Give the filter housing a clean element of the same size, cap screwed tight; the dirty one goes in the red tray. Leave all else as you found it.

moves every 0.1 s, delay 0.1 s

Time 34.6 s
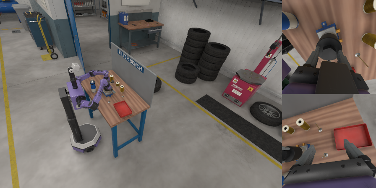C541 R433810620549582529552500415094e392788524 L399834675500600500599500513042e337814719

L499501500500500500490
L499501500500500500490
L499501500500500500490
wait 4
L499500500500492500500
L500500500500482500500e498497501
L500499500500465500500
L500499500500451500500
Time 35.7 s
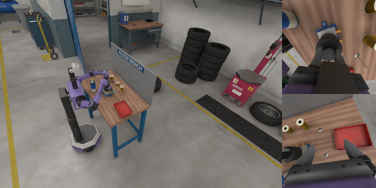C541 R433810620549582529552500415094e392788524 L399834675500600500598500522041e336813719

L500500500500439500500e491478503
L500500500500431500500
L500500500500427500500e489473501
L500500500500426500500
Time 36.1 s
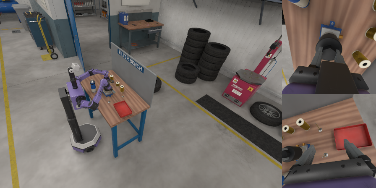C541 R433810620549582529552500415094e392788524 L399834675500600500563500577041e333805720

L500500500500426500500
L500500500500426500500e488472497
L500500500500426500500
L500500500500426500500
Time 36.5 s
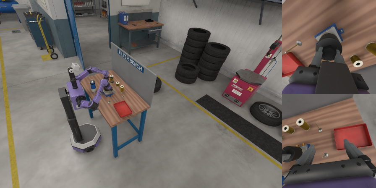C541 R433810619549582529552500415094e392788524 L399834675500600500487500599041e330795718

L500500500500426500500e489473492
L500500500500426500500
L500500500500426500500
L500501500500426500500e489474487
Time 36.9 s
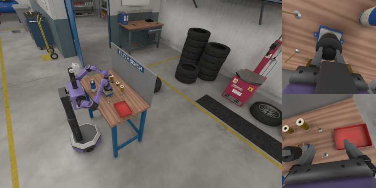C541 R433810619549582529552500415094e392788524 L399834675500600500418500558041e326786715

L500501500500425500500
L500501500500425500500
L500501500500426500500e490475481
L500501500500426500500
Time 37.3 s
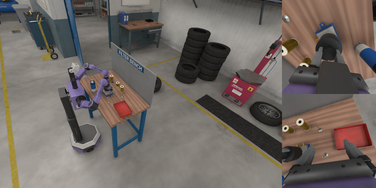C541 R433810619549582529552500415094e392788524 L399834675500600500402500479041e323778709

L499501500500426500500e491478479
L499501500500426500500
L499501500500426500500
L499501500500426500500e493480471
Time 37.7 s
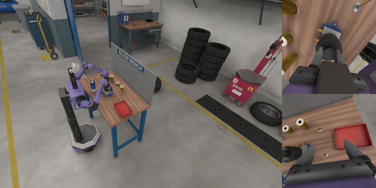C541 R433810619549582529552500415094e392788524 L399833675500600500449500414041e320770702

L499501500500426500500
L499502500500426500500
L499502500500426500500e495485467
L499502500500426500500
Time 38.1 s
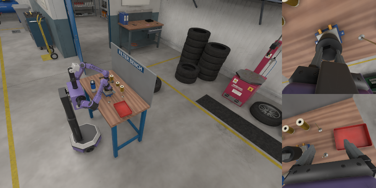C541 R433810619549582529552500415094e392788524 L399833675500600500529500404041e318764691

L499502500500426501500
L499502500500426501500
L499502500500426501500e499494465
L499502500500426500500e500496473
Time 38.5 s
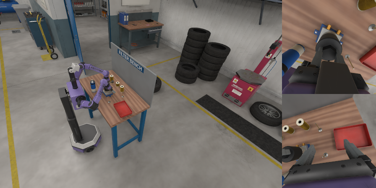C541 R433810619549582529552500415094e392788524 L399833675501600500590499456041e317761680

L499502500500426500500e500499485
L499502500500427500500e501500488
L499502500500430500500
L499502500500436500500
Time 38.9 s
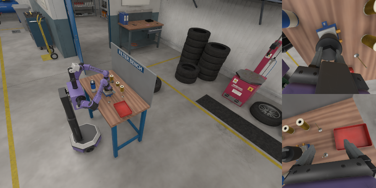C541 R433810619549582529552500415094e392788524 L399833675501600500593499536041e317761675

L499502500500448500500
L500501500500462500500
L500501500500477500500
hold
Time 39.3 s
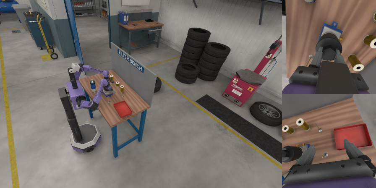C541 R433810619549582529552500415094e392788524 L399833675500600500559500581041e317761668

hold
hold
hold
L500501500500501500518
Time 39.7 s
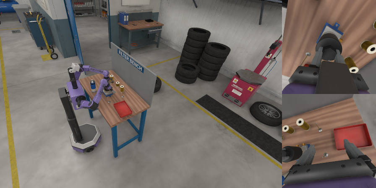C541 R433810619549582529552500415094e392788524 L399833675500600500554500584041e317761668

hold
hold
hold
L499500500500501500500
L499500500500507500500
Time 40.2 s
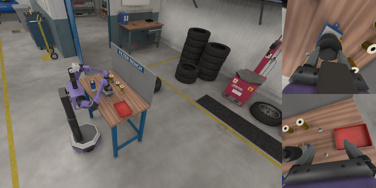C541 R433810620549582529552500415094e392788524 L399833675500600500555500584059e317761668

L500500500500517500500
L500500500500532500500
L500500500500546500500e500499524
L500500500499558500500
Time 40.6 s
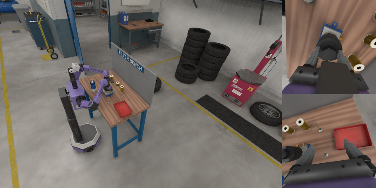C541 R433810619549582529552500415094e392788524 L399833675500600500576499566059e317761671

L500500500499566500500
L500500501500570500500
L500500501500571500500e502506535
L500500500500572500500
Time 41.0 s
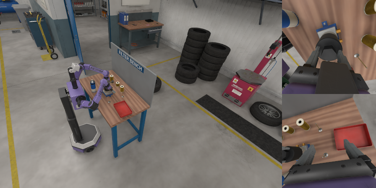C541 R433810620549582529552500415094e392788524 L399833675500600500600500497059e317762682

L500500500500572500500
L500500500500572500500e504512535
L500500500500572500500
L499500500500572500500
